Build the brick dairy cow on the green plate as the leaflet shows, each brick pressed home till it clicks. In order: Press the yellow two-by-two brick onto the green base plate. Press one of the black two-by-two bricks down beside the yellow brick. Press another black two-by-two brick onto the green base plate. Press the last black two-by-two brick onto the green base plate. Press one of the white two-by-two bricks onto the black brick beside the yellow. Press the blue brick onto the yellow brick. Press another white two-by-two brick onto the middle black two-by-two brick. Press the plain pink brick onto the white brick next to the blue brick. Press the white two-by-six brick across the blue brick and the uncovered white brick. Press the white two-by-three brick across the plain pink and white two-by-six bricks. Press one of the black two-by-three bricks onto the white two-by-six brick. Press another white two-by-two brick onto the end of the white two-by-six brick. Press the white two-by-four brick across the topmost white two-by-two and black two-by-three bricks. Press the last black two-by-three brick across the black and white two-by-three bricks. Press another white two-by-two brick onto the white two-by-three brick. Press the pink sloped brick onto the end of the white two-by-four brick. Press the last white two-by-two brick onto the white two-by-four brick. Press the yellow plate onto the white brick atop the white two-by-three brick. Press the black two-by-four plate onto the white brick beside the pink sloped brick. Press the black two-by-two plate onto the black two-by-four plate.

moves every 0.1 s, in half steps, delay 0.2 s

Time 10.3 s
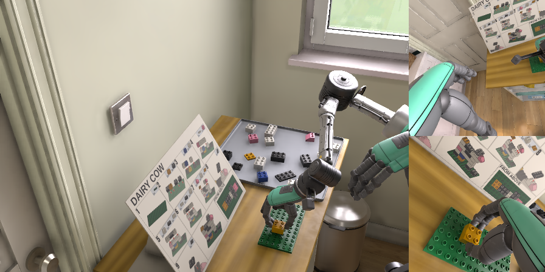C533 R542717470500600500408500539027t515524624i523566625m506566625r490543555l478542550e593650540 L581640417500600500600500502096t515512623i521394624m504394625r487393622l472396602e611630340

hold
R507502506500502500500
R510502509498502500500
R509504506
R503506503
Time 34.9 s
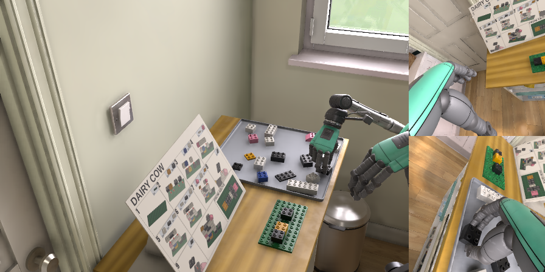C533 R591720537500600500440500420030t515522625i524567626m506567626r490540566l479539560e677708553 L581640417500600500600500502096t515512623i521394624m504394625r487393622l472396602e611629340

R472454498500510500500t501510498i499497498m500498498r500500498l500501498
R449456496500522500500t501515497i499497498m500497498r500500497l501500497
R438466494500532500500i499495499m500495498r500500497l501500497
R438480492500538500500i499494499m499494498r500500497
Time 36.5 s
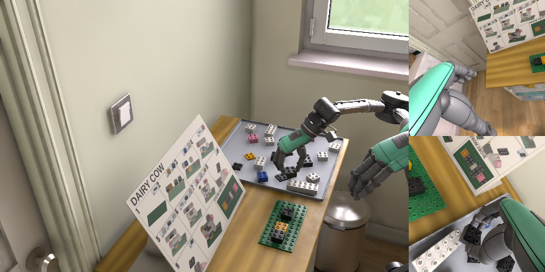C533 R558710520501600500400501494027t515523624i524565626m506565625r490541557l478541552e651683569 L581640417500600500600500502096t515512623i521394624m504394625r487393622l472396602e611630340

R491504442500540500500r500502499
R493508441500540502500e418420481
R499514434498538501500
R504522431498532500500
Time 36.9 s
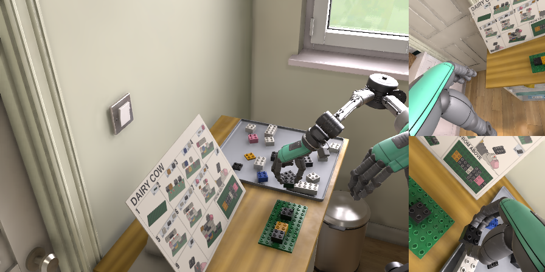C533 R555711509501600501403501522027t515523624i524565626m506565625r490543556l478542551e637668569 L581640417500600500600500502096t515512623i521394624m504394625r487393622l472396602e611629340

R504528449498522500500
R502532474
R502522492500504500500
hold
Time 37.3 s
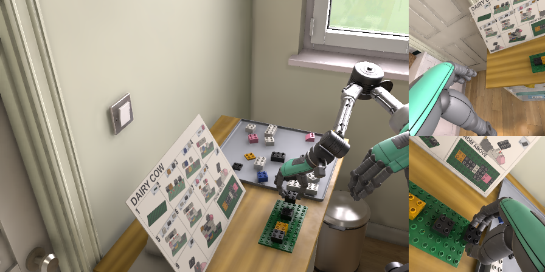C533 R555716498501600500409500541027t515523624i524565626m506565625r490543556l478542551e621654562 L581640417500600500600500502096t515512623i521394624m504394625r487393622l472396602e611629340

hold
hold
R500502500496500501500
R502504500
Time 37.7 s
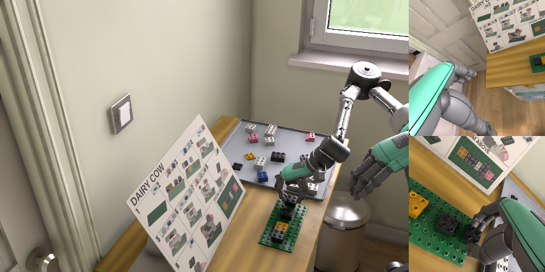C533 R556718497501600500409500542027t515523624i524565626m506565625r490543556l478542551e619653561 L581640417500600500600500502096t515512623i521394624m504394625r487393622l472396602e611630340

R502508500496498501500
R502510500
hold
hold
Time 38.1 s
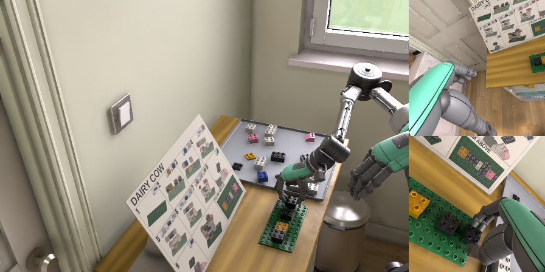C533 R556719497500600498409501541027t515523624i524565626m506565625r490543556l478542551e620655562 L581640417500600500600500502096t515512623i521394624m504394625r487393622l472396602e611630340

hold
R500510500t501519495i499490497m500492497r500500501
R500518500t502526493i498487496m500489496
R500524500t502526492
R500526500i498487496r500500499
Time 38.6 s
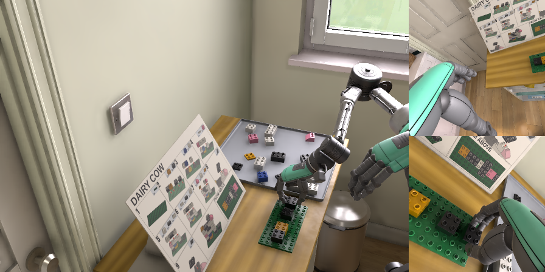C533 R556720497500600498409501541027t515523624i524565626m506565625r490543556l478542551e620655562 L581640417500600500600500502096t515512623i521394624m504394625r487393622l472396602e611630340

R500524502m499489496
hold
hold
R501512502t502520495i499491497m500492497
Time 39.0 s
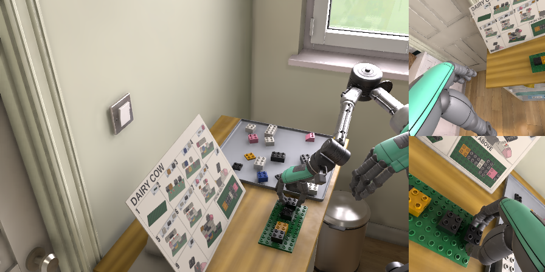C533 R556721497499600498409500541026t515523624i523564625m506564624r490543556l478542551e620655562 L582640417500600500600500502096t515512623i521394624m504394625r487393622l472396602e611630340

R502504500t501507499i500497499m500497499
R502502500t500499500i500501500m500501500
R502500500t500499500i500501500m500501500
R502486500t500499500i500502500m500502500
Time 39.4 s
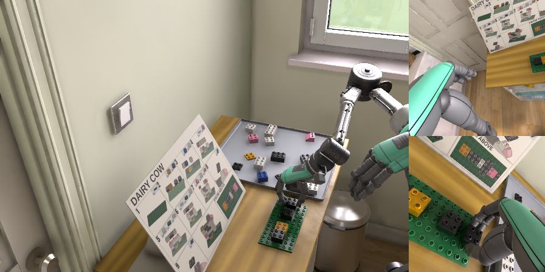C533 R556721497500600498409501541027t515522624i523565625m506565625r490543556l478542551e620655562 L581640417500600500600500502096t515512623i521394624m504394625r487393622l472396602e611630340

R501468504t500498500i500502500m500502500
R498456528t500495500i500507500m500507500r500499502l500499501
R499458559500496500500t500490500i500513500m500513500
R502470587500492500500t500490500i500513500m500513500r500498506l501498505
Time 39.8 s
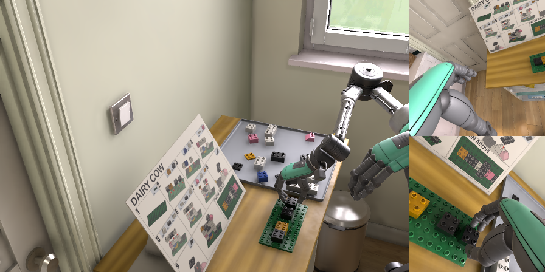C533 R556717498500600498409501541033t515520624i523568625m506568625r490543556l478542551e621655562 L581640417500600500600500502096t515512623i521394624m504394625r487393622l472396602e611630340

R511484603500488500500t500495500r500499504l501499504
R520494609502486500500i500504500
R528498607502484499500r500500502l500500502e606616502
R540498602502484499500e600608484
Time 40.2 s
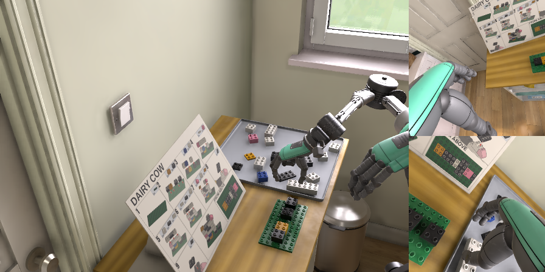C533 R557711515500600497406501535056t515511624i523581625m506581625r490541561l479540555e638668569 L581640417500600500600500502096t515512623i521394624m504394625r487393622l472396602e611630340

R551498598502484499500r500500502l500500502e599594474
R563498593504484501500r500500502l500500502
R572500587504484499500
R581500576502484499500r500500502
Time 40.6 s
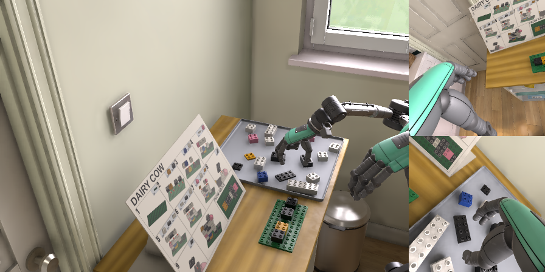C533 R565711535500600498403501524057t515511624i523583625m506582625r490541563l478540557e659691566 L581640417500600500600500502096t515512623i521394624m504394625r487393622l472396602e611629340

R585502565502484499500l501500501
R586506555502488499500r500499501
R578510543500490498500
R557514528
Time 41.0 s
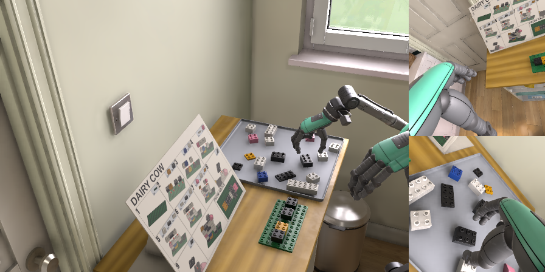C533 R581711550500600499401500513057t515511624i523583625m506582625r490541566l479539559e675706555 L581640417500600500600500502096t515512623i521394624m504394625r487393622l472396602e611630340

R535518516
R515512508
R504506501
hold
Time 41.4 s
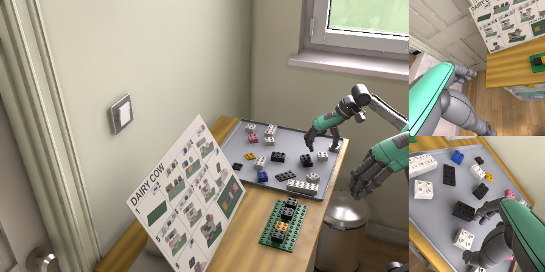C533 R592714556500600499401500510057t515511624i523583625m506582625r490540566l479540559e684712546 L581640417500600500600500502096t515512623i521394624m504394625r487393622l472396602e611630340

hold
R500514500502498500500t500503500i500497500m500498500e512496494
R500528500t500506500i500495500m500496500
R500534498
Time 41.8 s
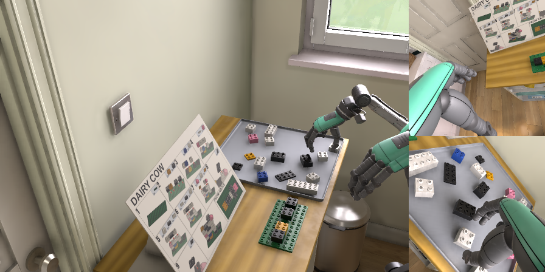C533 R592714556500600499401500510056t515511624i523582625m506582625r490540566l479540559e685713545 L581640417500600500600500502096t515512623i521394624m504394625r487393622l472396602e611630340

R500528498t500505500i500495500m500496500
R500516500t500504500i500495500m500496500
Rt500504500i500495500m501496500
R500500500t500503500i500495500m501496501
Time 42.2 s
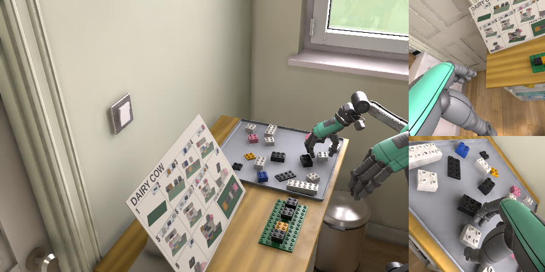C533 R592721556500600500400500509044t515517624i523576625m506577625r490540566l479540559e688713542 L581640417500600500600500502096t515512623i521394624m504394625r487393622l472396602e611630340

Rt500503500i500495500m500496501
Rt500504500i500495500m500495500
R500496500i500495500m500494500
R500482500t500504500i500495500m500494500
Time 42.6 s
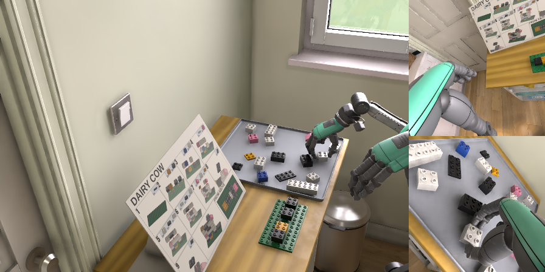C533 R592721556500600500400500509035t515521624i523570625m506572626r490540566l479540559e688713542 L581640417500600500600500502096t515512623i521394624m504394625r487393622l472396602e611630340

R497464497t500499500i500499500m500495500
R475450484t500501500i500499500m500499500
R450446468500502500500t501507499i500497499m500498499r500500499
R427458450500506500500t501512498i500495499m500497498r500500497l500500497
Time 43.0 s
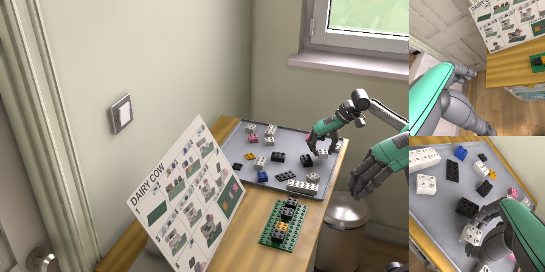C533 R591716555500600500400500510030t515521624i523566626m507566626r490540566l479540559e687713544 L581640417500600500600500502096t515512623i521394624m504394625r487393622l472396602e611630340

R416474439500508500500t501513497i499494498m500495497
R412488430500510500500m499495498r500500497
R413492424500512500500i499493498m499494498r500500497l501500498
R419494417500512502500l501501498
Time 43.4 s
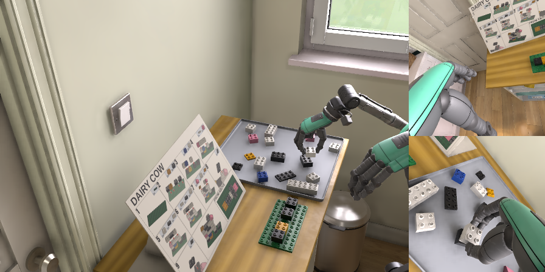C533 R577709545501600500401501513027t515524624i524566625m507566625r491540563l479540557e674705557 L581640417500600500600500502096t515512623i521394624m504394625r487393622l472396602e611630340

R424494412500510502500r500500497l500501498
R429496408500510502500
R434494405500512502500r500500497l500500498
R439494400500512502500
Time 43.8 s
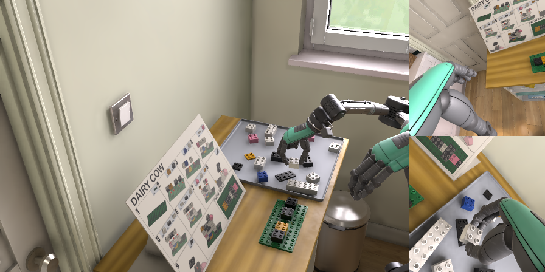C533 R561708529502600501402501521027t515524624i524566625m506566625r491540560l479541554e655688568 L581640417500600500600500502096t515512623i521394624m504394625r487393622l472396602e611630340

R446494397498510501500r499501498l500501498e387374472
R453496393498510501500e388390453
R460496390498510501500e391404438
R467494388500510502500m500495499r500502499l500501499e396418427
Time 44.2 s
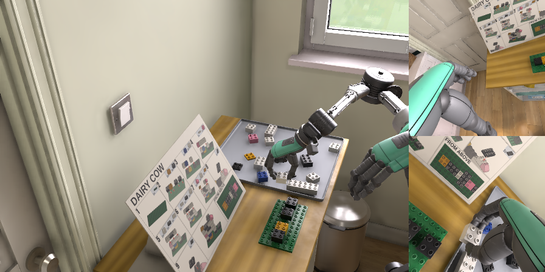C533 R549707509501600501404501529027t515524624i524566625m506566625r490540557l479541552e632661567 L581640417500600500600500502096t515512623i521394624m504394625r487393622l472396602e611630340

R475494385500510502500
R482498385498510501500
R487502388498510500500
R491510395498508500500e428480411
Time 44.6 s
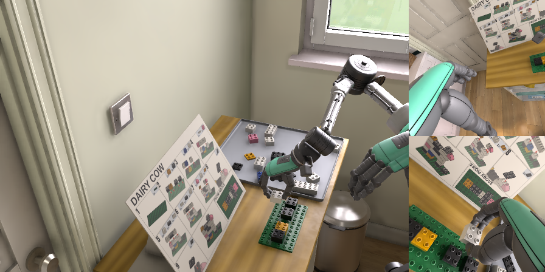C533 R542707486501600501407500536027t515524624i524566625m506566625r490542556l478542551e610644553 L581640417500600500600500502096t515512623i521394624m504394625r487393622l472396602e611630340

R496520411e436510430
R499530442e455524457
R500532475e476520480
R501522494500502502500e489512493
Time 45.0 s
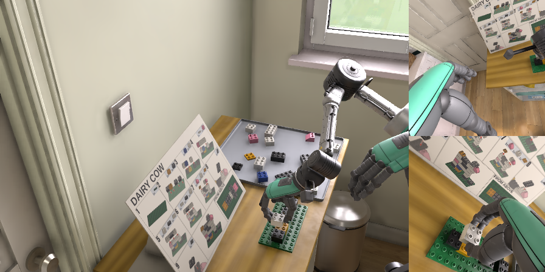C533 R540710467501600501409501541027t515524624i524566625m506566625r490542556l478542551e595639535 L581640417500600500600500502096t515512623i521394624m504394625r487393622l472396602e611630340

Re496506499
R502500500500500500500
hold
hold
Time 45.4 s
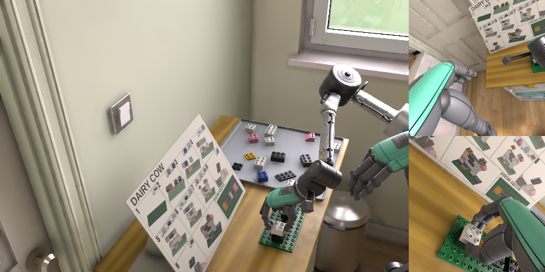C533 R541713465500600500409500542027t515524624i524566625m506566625r490542556l478542551e592642532 L581640417500600500600500502096t515512623i521394624m504394625r487393622l472396602e611630340

R500500500504502499500
R502502499507502497500
R503504497506502499500
R502506499
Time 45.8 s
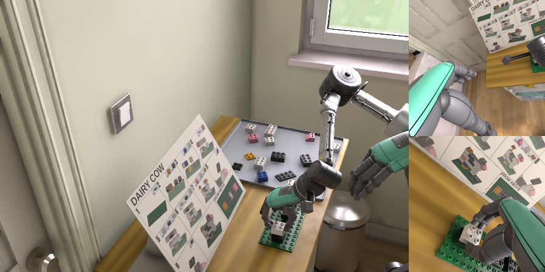C533 R541714465501600502409500542027t515524624i524566625m506566625r490542556l478542551e592642532 L581640417500600500600500502096t515512623i521394624m504394625r487393622l472396602e611630340

R500508500
R500508502
R500506500
hold
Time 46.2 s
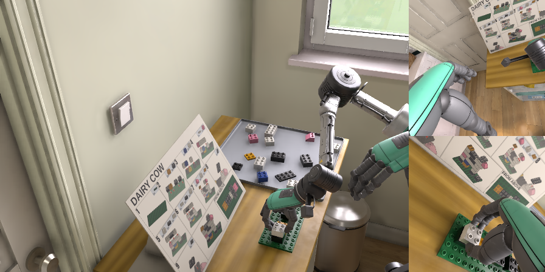C533 R541715465501600504409499542027t515524624i524566625m506566625r490542556l478542551e591642530 L581640417500600500600500502096t515512623i521394624m504394625r487393622l472396602e611630340

hold
R500510500e495512503
R500518500t501519496i499490498m500491497l500499500e493518504
R501524502t502525492i498487496m500488495e493518503
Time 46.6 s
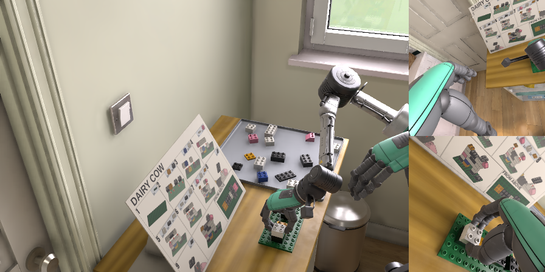C533 R541715465501600504409499542027t515524624i524566625m506566625r490542556l478542551e590642530 L581640417500600500600500502096t515512623i521394624m504394625r487393622l472396602e611630340

R500526502500500498500t502526492e492516498
Ri498487496
R501522502t503526493r500501500
hold
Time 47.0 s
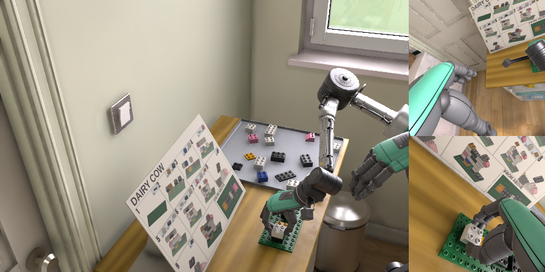C533 R541717465501600504409499542026t514524624i523564625m507565624r490542556l478541551e590644530 L582640417500600500600500502096t515512623i521394624m504394625r487393622l472396602e611630340

hold
R502512500t502520495i499490497m499491497
R502502500t501507499i500497499m500497499
R502502500t500499500i500501500m500501500
R502500500t500499500
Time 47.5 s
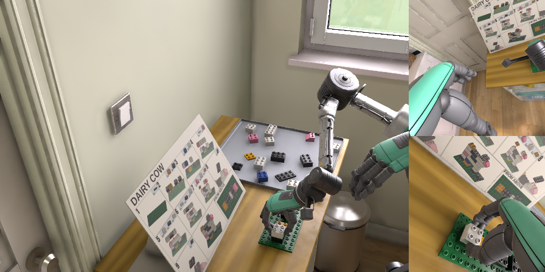C533 R541717465501600504409499542026t514524624i523565625m507565625r490543556l478541551e590645530 L582640417500600500600500502096t515512623i521394624m504394625r487393622l472396602e611630340

R502484500t500498500i500501500m500501500
R501466506t500498500i500502500m500502500
R499454531500496500500t500495500i500507500m500507500r500499501l500499501
R496456561500490500500t500490500i500513500m500513500r500500503
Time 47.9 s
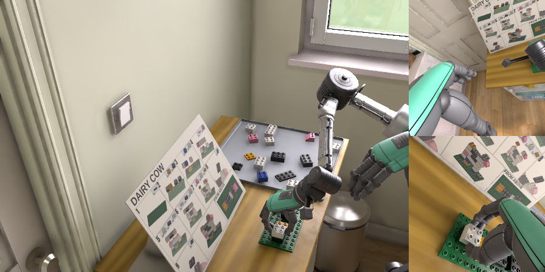C533 R541716465502600504409500542031t514521624i523567625m507567625r490543556l478541551e590644531 L581640417500600500600500502096t515512623i521394624m504394625r487393622l472396602e611630340

R495474591498482501500i500513500m500513500r500499504l501498505e564516589
R493490609498476501500t501495500l501499504e578538604
R493502619498474501500r500497504e590554605
R493504619498472500500r500498504l500500502e596560592
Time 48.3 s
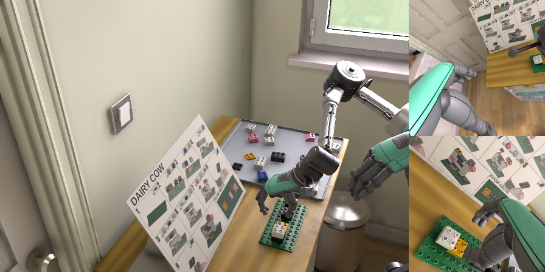C533 R540708475501600504407500536051t514513624i523579625m507579625r490542559l478540553e598643542 L581640417500600500600500502096t515512623i521394624m504394625r487393622l472396602e611630340

R493506618500472500500r500498503
R494506616500472500500r500500502l500500502
R494508616498472500500r500500502
R494508616498472500500l501500502
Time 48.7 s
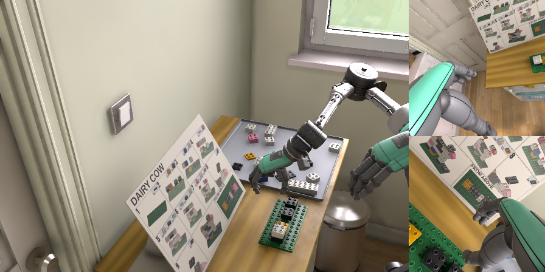C533 R539708499501600502402500517056t515511624i523582625m507582625r490540564l478539557e618655561 L581640417500600500600500502096t515512623i521394624m504394625r487393622l472396602e611630340

R493512609498476500500
R494516595500480500500
R496520569
R499522541
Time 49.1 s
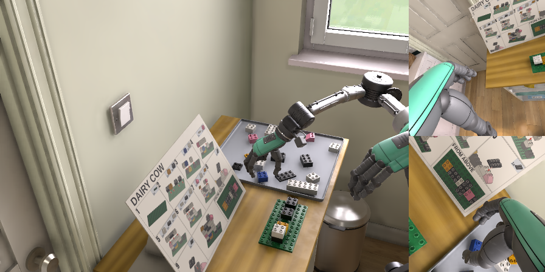C533 R538710522501600500400501499056t515511624i523582625m507582625r490540566l479539559e634666568 L581640417500600500600500502096t515512623i521394624m504394625r487393622l472396602e611630340

R498514518
R499506506500498500500
R500500500
hold
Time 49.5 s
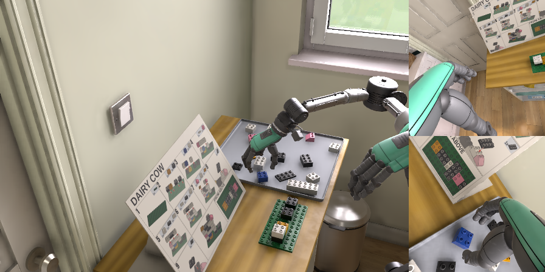C533 R537714532501600500400501494056t515511624i523582625m507582625r490540566l479539559e639670569 L581640417500600500600500502096t515512623i521394624m504394625r487393622l472396602e611630340

hold
hold
R502516499t500505500i500495500m499495500
R503532497500502502500
R503536497t500505500i500495500
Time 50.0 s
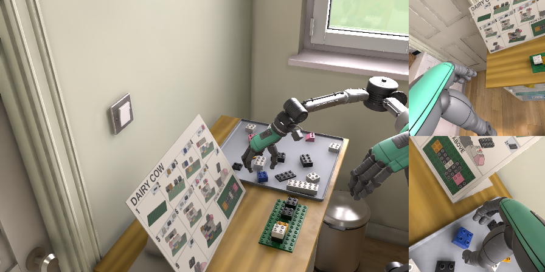C533 R537714532501600500400501493056t515511624i523582625m507582625r490540566l479539559e639670569 L581640417500600500600500502096t515512623i521394624m504394625r487393622l472396602e611630340

R502528499t500504500i500495500m500496500
R500516500t500504500m500496500
Rt500504500i500496500m500496500
R500500500t500504500i500496500m500496500
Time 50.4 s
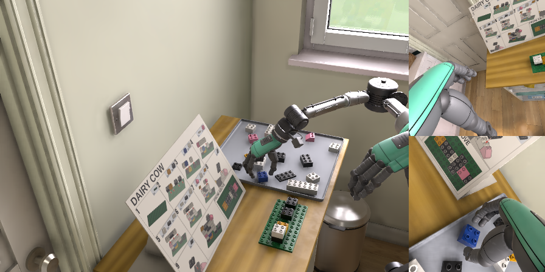C533 R537720531500600500400500494045t515517624i523576625m506577625r490540566l479539559e639671569 L581640417500600500600500502096t515512623i521394624m504394625r487393622l472396602e611630340

Rt500504500i500496500m500496500
Rt500504500i500496500m500496500
R500496500t500504500i500496500m500496500
R500482500t500504500i500496500m500496500
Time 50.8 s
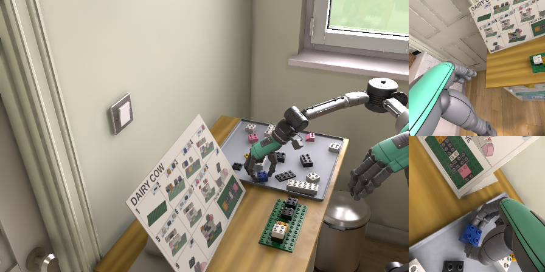C533 R537721531500600500400500494034t515522624i523570625m506571625r490540566l479539559e639671569 L581640417500600500600500502096t515512623i521394624m504394625r487393622l472396602e611630340

R501466496t500499500i500501500m500496500
R503450476500504500500t500502500i500499500m501500500
R507446452500510500500t500508498i500497499m500499499r500501499l500500499
R509454424500518498500t501513498i500495499m500497499r500500497l500500497
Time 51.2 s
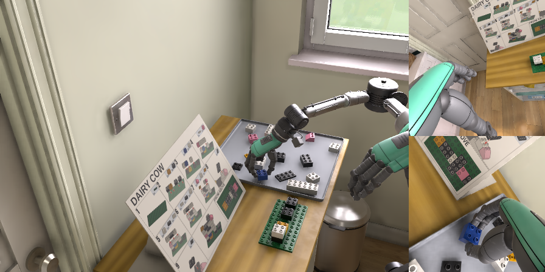C533 R537718531500600500400500494030t515523625i523568625m506568625r490540566l479539559e639671569 L581640417500600500600500502096t515512623i521394624m504394625r487393622l472396602e611630340

R512468404500524498500i500495499m500495499e447458488
R512480394500526500500t501511498i499494499r500500497l501500497e432452476
R513490390500526500500i499493499m500494498r500500497e427448471
R513490390500528500500r500500497l501501498e417440458
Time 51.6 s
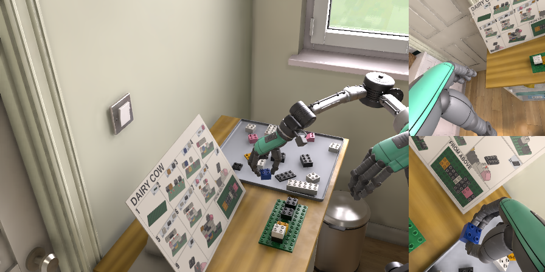C533 R539709518500600500400500505028t515526624i524568625m506568625r490540563l479539557e633665568 L581640417500600500600500502096t515512623i521394624m504394625r487393622l472396602e611630340

R515494391500528498500r500500497l500500498
R513496392499528498500
R513498392498526500500t501511497r500501498l500500498
R512508402498522500500e422460420
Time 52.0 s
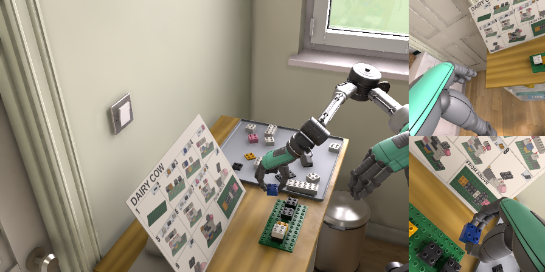C533 R542707496501600501403500524027t515525625i524567626m507568625r491540560l479540554e616653559 L581640417500600500600500502096t515512623i521394624m504394625r487393622l472396602e611630340

R513520419500516500500e434478429
R507528450500510500500r499501499l500501499
R503530478
R501520496
